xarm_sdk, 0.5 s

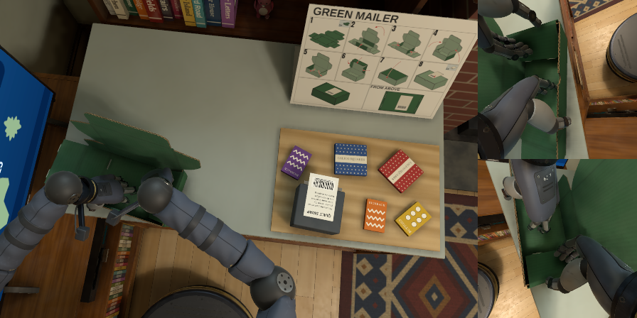R 538 88 238, -27 -20 -94, 75 56 -33, 47, tips 16 16 125, 21 78 125, 4 77 126, -12 79 122, -28 80 109. L 512 247 202, -15 41 -90, -37 82 43, 83, tips 20 -16 125, 21 -104 125, 2 -122 118, -12 -107 122, -28 -103 103. Base. Camera 431 -125 1214, 24 3 -97, 12 -99 0
right.set_servo_cartesian([538.1, 87.7, 238.1, -160.4, 0.1, 126.8])
right.set_gripper_position(413)
right.move_thumb(15.5, 15.8, 124.6)
right.move_index(21.0, 77.7, 125.4)
right.move_middle(3.7, 77.3, 125.6)
right.move_ring(-12.4, 79.0, 121.6)
right.move_little(-27.6, 80.3, 109.0)
left.set_servo_cartesian([511.9, 247.2, 202.2, 154.4, 1.5, -156.2])
left.set_gripper_position(731)
left.move_thumb(20.3, -15.8, 124.9)
left.move_index(20.9, -104.2, 124.7)
left.move_middle(1.9, -122.3, 117.6)
left.move_ring(-12.5, -106.6, 121.9)
left.move_little(-27.7, -102.7, 102.5)
base.move(0.0, 0.0, 0.0)

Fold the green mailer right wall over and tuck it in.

right.set_servo_cartesian([532.8, 78.9, 234.6, -162.5, -0.3, 145.3])
right.set_gripper_position(416)
right.move_thumb(15.3, 15.5, 124.6)
right.move_index(21.0, 77.3, 125.4)
right.move_middle(3.7, 77.4, 125.7)
right.move_ring(-12.2, 77.4, 122.4)
right.move_little(-27.7, 80.4, 109.0)
left.set_servo_cartesian([506.5, 252.9, 184.5, 149.4, -0.5, -156.6])
left.set_gripper_position(720)
left.move_thumb(18.9, -16.6, 124.7)
left.move_index(20.9, -104.4, 124.9)
left.move_middle(5.5, -122.7, 121.1)
left.move_ring(-12.4, -106.6, 121.9)
